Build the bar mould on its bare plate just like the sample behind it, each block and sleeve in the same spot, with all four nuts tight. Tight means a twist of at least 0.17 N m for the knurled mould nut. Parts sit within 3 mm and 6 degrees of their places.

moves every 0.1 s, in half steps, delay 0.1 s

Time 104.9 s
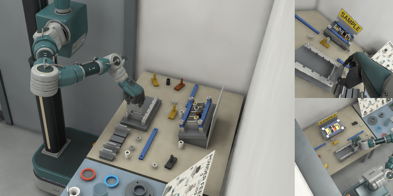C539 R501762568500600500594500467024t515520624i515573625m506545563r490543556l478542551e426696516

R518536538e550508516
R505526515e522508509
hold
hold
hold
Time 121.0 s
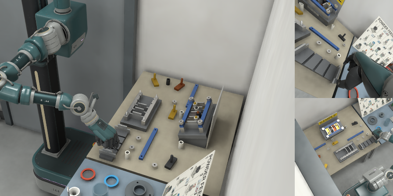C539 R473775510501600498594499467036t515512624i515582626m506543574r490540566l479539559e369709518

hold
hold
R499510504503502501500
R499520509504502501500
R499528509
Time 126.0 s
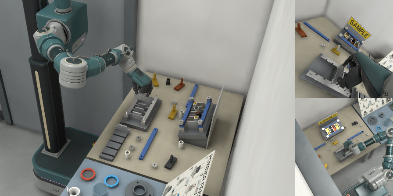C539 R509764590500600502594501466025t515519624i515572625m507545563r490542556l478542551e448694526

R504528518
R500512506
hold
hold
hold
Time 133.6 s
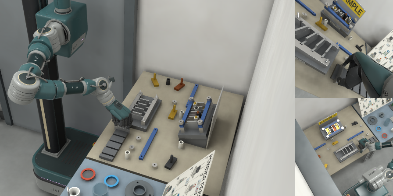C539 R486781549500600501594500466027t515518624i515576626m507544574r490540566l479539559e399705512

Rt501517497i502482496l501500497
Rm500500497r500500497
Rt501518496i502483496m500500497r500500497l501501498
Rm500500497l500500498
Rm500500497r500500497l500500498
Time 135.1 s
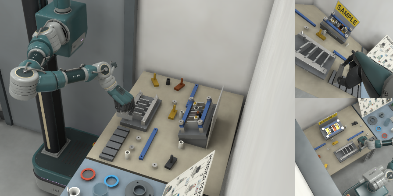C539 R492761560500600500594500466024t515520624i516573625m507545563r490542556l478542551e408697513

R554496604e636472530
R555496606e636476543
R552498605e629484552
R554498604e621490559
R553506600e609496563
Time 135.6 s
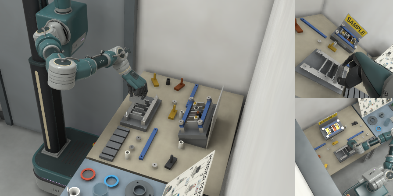C539 R504761582500600500594500466024t515520624i516573625m507545563r490543556l478542551e442691523

R548514593e597506565
R533528569e571518551
R519536542e542524530
R506528517e517518511
R502512506
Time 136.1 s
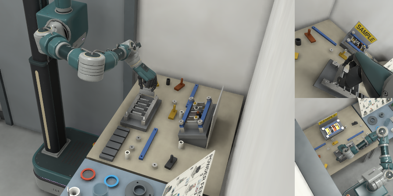C539 R513767599499600501594501466024t516520624i516573625m507545563r490543556l478542551e458695535

R499500503
hold
hold
hold
R498506501500498500500
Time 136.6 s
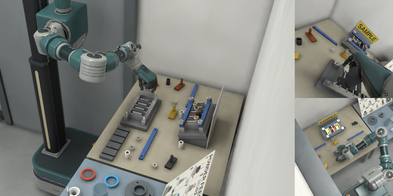C539 R513768600500600501594501466024t516519624i516573625m507545563r490543556l478542551e458695535

R498514501
R498518501
R499516503
hold
hold
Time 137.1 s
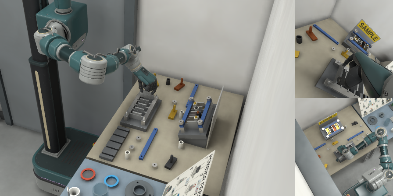C539 R513771599499600501594501467024t516519624i516573625m507545563r490543556l478542551e459697535

hold
hold
R499500503501500502500
hold
R499498503500500500500
R499498503
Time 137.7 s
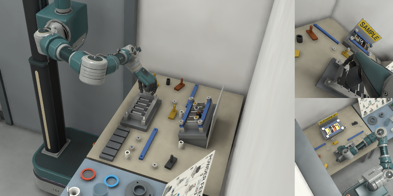C539 R513772599499600501594501467024t516519624i516573625m507545563r490543556l478542551e459697535

hold
R499508503
R501522502
R501530502
R500524500
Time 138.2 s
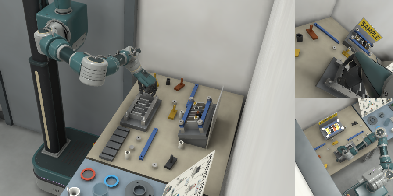C539 R513775599499600501594501467024t516519624i516573625m507545563r490543556l478542551e459700535

R498514501
hold
hold
hold
R499500503501500502500t501509499i501491499
Rt500501500i500500501
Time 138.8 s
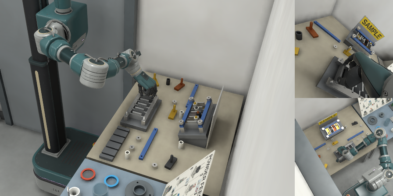C539 R513777599498600501594502467025t516519624i516573625m507545563r490543556l478542551e459701535

Rt500499500i500501500
Rt500498500i500501500
Rt500498500i500502499
Rt500497500i500502500
Rt500495500i500505500m500499504r500498503l500499501
Rt500496500m500499506r500499503l501498505
Rm500500507r500498507l500499504
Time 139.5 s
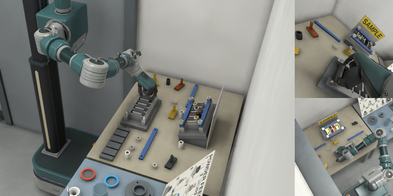C539 R513777599498600502594502467032t515514625i516579626m507544565r490542557l478541552e459701535

Rm500500506r500500504l500499503
Rm500500506r500500502l500500502
Rr500500502
Rl500500502
Rr500500502
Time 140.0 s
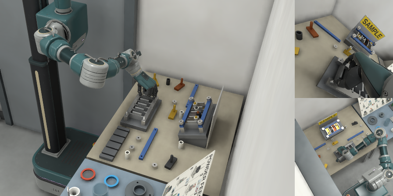C539 R513777599498600502594502467034t515513625i516580626m507544574r490541564l478540557e459701535

Rr500500502l500500502
R499496503e500492500
R499476503l501500501e498482501
R499452503r500499501e492468496
R499438503l501499501e490464495
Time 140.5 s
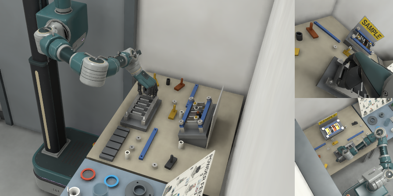C539 R513773599498600502594502467034t515512625i516580626m507544574r490541565l479540559e459698535

R499440503e490466497
R499462504e492476494
R499486503e494490496
Re497498497
hold
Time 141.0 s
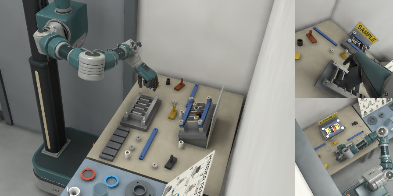C539 R513765599498600502594502467034t515512625i516580626m507544574r490540566l479539560e457693534

hold
Ri500502500m500500501
Rt500494501i501508501m499501512
Rt500485501i504516501m498509532
Rt500479499i505518500m499537547
Rt500482498i506517498m500559538
Ri505510497m502546518
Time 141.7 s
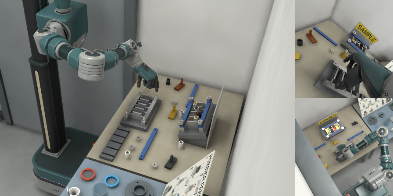C539 R513765599498600502594502467071t515495625i520599626m504563617r490540566l479539560e457693534

Rt500495499m502529502
Rm501512499
hold
hold
hold
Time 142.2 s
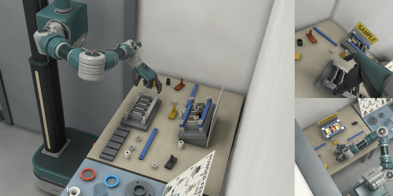C539 R513765599498600502594502467096t515488623i523602625m507607625r490540566l479539560e457693534

hold
R512480509t500510502i500497500m500495500
R529462515t500516502i500492500m500489500
R561462527502500499500t500516501i500492499m500488500
R587478537t500511500m500488500
R607492545504500499500t500509499i501493499m500488500e555506559
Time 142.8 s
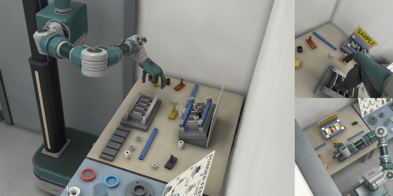C539 R524759604498600502594502467073t515505625i523592625m506594625r490540566l479539560e462691540

R610496548503500497500t500512500i501489500m500488500e555506565
R610498548503502497500t500513500i500487500m500488500
R608498547503502497500t500511500i500488500m500488500
R610498546503502497500t500509500i500488500m500488500
R610502546502500495500t500499500i500499500m500499500
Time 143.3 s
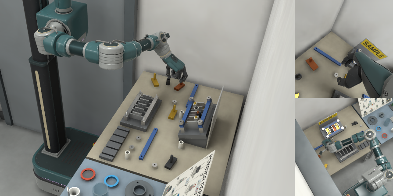C539 R552759615499600505594503466039t515521624i524575625m506575625r490540566l479539560e476694558

R605512545502500495500t500505499i499497500m500497499r500500499l500500499e543532591
R593528541t500502500i500496500m500496500r499500500l500501500
R568550531503502497500i500495500m500495500r500500501l500501500e525560570
R541572519t500502500i500495500m500496500r500500501e512584547
R517584507t500506499m500498499r500500499l500500499e502592525
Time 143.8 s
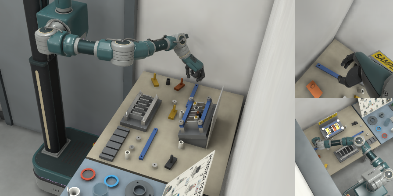C539 R573770624500600508594503466030t515524624i524569625m506569625r490540566l479540560e484707576

R504586501t500501500m500499500r500500499l500499500e497586516
R498578501t500503500i500498500m500498500e493568511
R496564501t500498501i501500500m500500501e493554511
R497538503i500501500r500500501e495534510
R498516501i500501500
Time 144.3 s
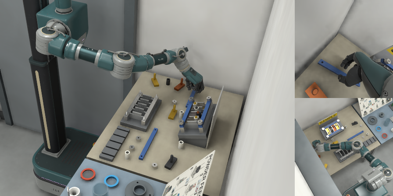C539 R573785623501600508594502466027t515526625i524568625m506568625r490540566l478539560e483722579

hold
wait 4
R497498499
hold
hold
hold
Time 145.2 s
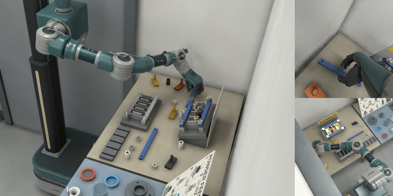C539 R573785623501600508594502465028t515525625i524568625m506568626r490540566l478539560e483722579

R498506501
R497514499
R497522499
R497520499499500498500
R498514501
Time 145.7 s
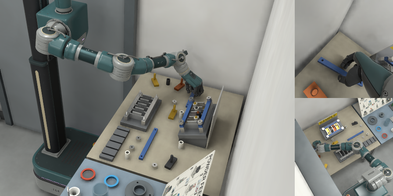C539 R573789623502600508594501466028t515525625i524568625m506568626r490540566l478539560e482724580

hold
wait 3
R499500503t500506500i500495500m500494500
hold
Rt500506500i500495500m500494500
Rt500506500i500495500m500494500
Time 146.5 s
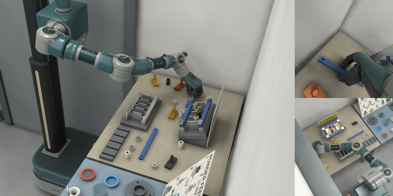C539 R574790623502600508594501465017t515531625i524564625m506563626r490540566l478539560e482725580

Rt500505500i500495500m500499500
Rt500501499i500499500m500498499
Rt500510496i499496498m499494497r500500499l501501499
Rt501518494i498492497m499490496r500500497l501500497
Rt502524491i498489496m499488495
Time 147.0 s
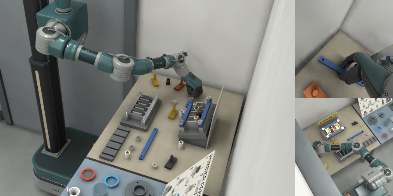C539 R574790623502600508594501465013t515533624i523562625m506562626r490540565l479539559e482725580

Rr500500497l501500497
Rm500488495r500500497l501500497
Rr500500497
Rr500500497l500500498
Rr500500497l500500498
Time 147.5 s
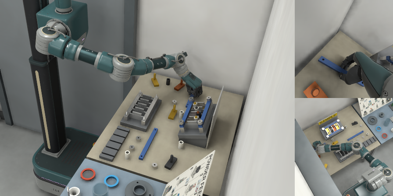C539 R574790623502600508594501466012t515534624i523561625m507561626r490540561l479539555e482725580

R499498503
Rr500501498l500501498
hold
R498496501
R498492501r499501499l500501499
R498488501
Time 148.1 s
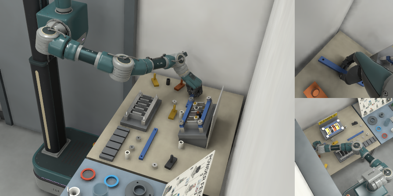C539 R574790623502600508594501465012t515534624i523561625m507561626r490541558l479540552e482725580

R498484501
R496484501i499489496r500501499l500501499
R496488501
hold
R499496503t503522492m498487494r500501499
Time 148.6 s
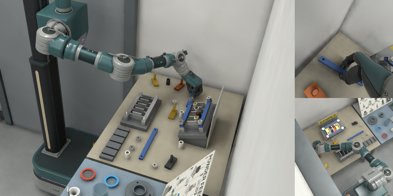C539 R573787623502600508594501465012t515534624i524561625m507562626r490542556l478542551e482724579

hold
hold
hold
R498474501
R498450501
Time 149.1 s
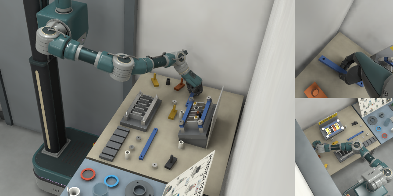C539 R574787623502600508594501465012t515533624i524561625m506561626r490543556l478542550e482723579

R496424499
R490418495e503456480
R474420482498500501500e496452459
R454430467
R431454450496502501500
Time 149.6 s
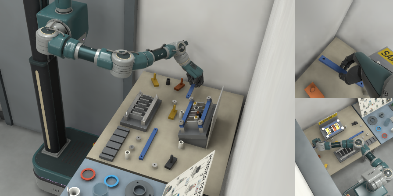C539 R569768620502600507594500466012t516533624i524561625m506561626r490543556l478542550e482713570

R417476438494502502500
R408494431494502502500
R405498430494502502500e448494408
R405498430494502502500e443490412
R406498432494502502500e442490421
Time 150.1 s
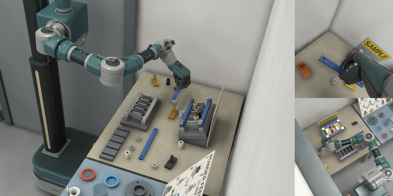C539 R547765603502600502593499464012t516533624i524561625m506561626r490543556l478542550e470711547

R406500432494502502500e434496422
R406500432494502502500e433498431
R408502433494502502500e427498433
R412506438495502504500e427496439
R429514451495502504500e442502457
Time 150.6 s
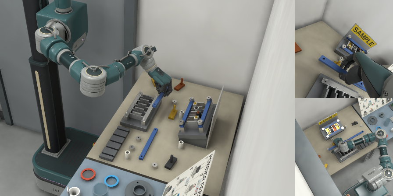C539 R527765587502600498593498463012t516533624i524561625m506561626r490543556l478542550e452710529

R450522467e458510472
R476520485e478510487
Re492502494
hold
R499496503
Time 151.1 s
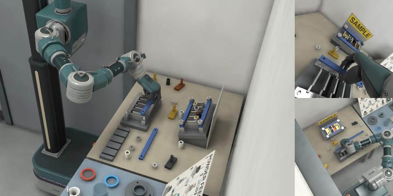C539 R518769581500600497592498462012t516533624i524561625m506561626r490543556l478542550e447711525

Rt501522491
hold
hold
hold
hold
hold
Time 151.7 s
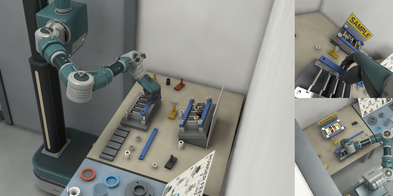C539 R518769581500600497592499462012t515533624i524561625m506561626r490543556l478542550e447711525

R499498504
hold
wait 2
R499502503501498497500
R499508503503494497500
R499512503503492497500
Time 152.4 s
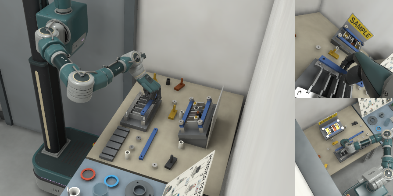C539 R518770581501600497593498463012t515533624i524561625m506561626r490543556l478542550e446712525

R499512503503494497500
R499514503
R499512503
R499508503500498500500
hold
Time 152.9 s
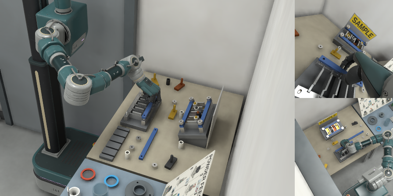C539 R518774582503600499594497466012t515533624i524561625m506561626r490543556l478542550e445714524

hold
hold
hold
R498506501498502501500
R498516501499502503500
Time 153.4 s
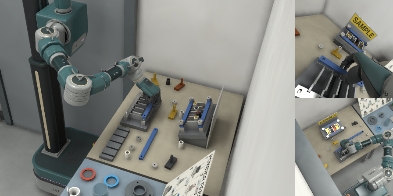C539 R518774581503600499594497466012t515533624i524561625m505561626r490543556l478542550e444714524

R498520501
R498512501
R499504503
hold
hold
R499504503t501511497i499494498m500494497
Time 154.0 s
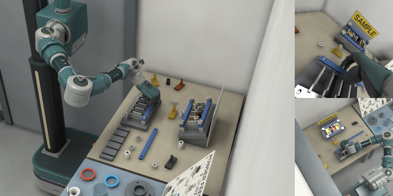C539 R518777581502600499594498466012t515533624i524561625m505561626r490543556l478542550e445716525

R499502504t501500500i500499500m500499500
R501502508t500499500i500501500m500501500
R501502510t500499500i500502500m500502500
R501502510t500499500i500502500m500502500
R501500508t500498500i500503500m500503500
Rt500494500i500505500m500505500r500500503l500499503
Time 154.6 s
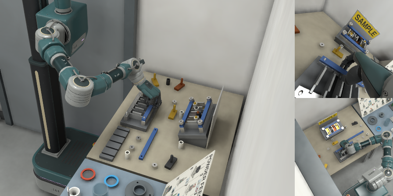C539 R519778583502600499594498466018t515531624i524563625m506563626r490543556l478542550e446716525

Rt500495500i500504500r500499504
R499498503r500498507l501498506
Rl500499503
Rm501500499r500500504
Rr500500502l500500502
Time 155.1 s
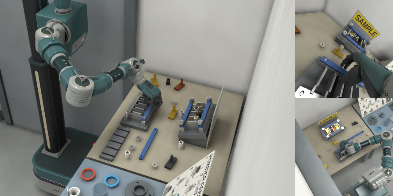C539 R519778583502600499594498466027t515526624i524567625m506568626r490541563l478540556e446716525

Ri499500500r500500502
R499486498i499501500r500500502
R499462490r500500502l501500502e490474491
R497448461
R495452421
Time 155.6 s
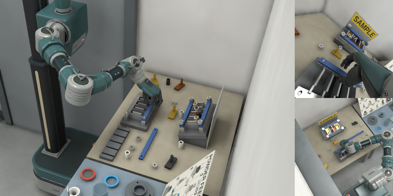C539 R519772580502600499594498466027t515525624i523568625m507568625r490541566l479540559e444712524

R495472383l500499501
R494486364501502502500e409482460
R493498360e412486468
R493502362501500502500e421490475
R494524381
